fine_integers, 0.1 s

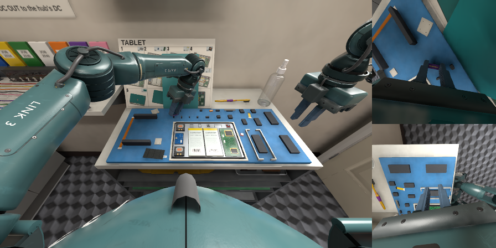R 382 -345 132, 1 -1 -100, -98 -22 -1, 21. L 531 51 33, -10 37 -92, 64 -69 -35, 27. Base. Head 0 46. Camera 110 0 391, 70 0 -72, 0 -100 0
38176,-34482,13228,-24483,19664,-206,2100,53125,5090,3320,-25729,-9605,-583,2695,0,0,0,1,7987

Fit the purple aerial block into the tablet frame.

38209,-34467,13239,-24512,19635,-212,2100,53123,5092,3921,-25740,-9618,-587,1903,16,-1,2,5,7983
